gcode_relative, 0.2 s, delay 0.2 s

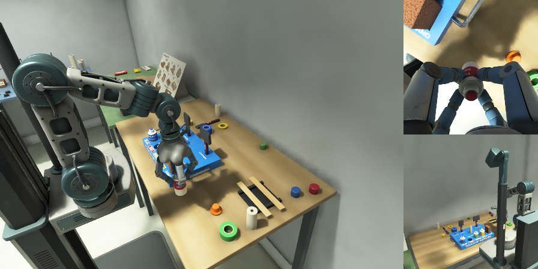R 305 -182 131, 0 0 -100, -12 -99 0, 35, tips 0 -26 156, 27 0 156, 0 28 156, -27 0 157. Base. Camera 132 -776 676, 35 77 -53, 88 -46 -8

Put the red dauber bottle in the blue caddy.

G91 G1 X3.5 Y37.8 Z22.2 A0.0 B0.3 C5.9 S19.9
